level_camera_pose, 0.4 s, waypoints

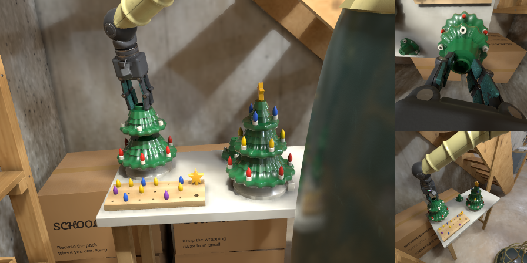R -188 271 977, 7 97 24, -96 0 28, 40. Base. Camera 504, -2 36 93, 100 6 0
R453568494507597524404500528040 B500500500

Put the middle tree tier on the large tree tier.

R453568494507597524404500528030
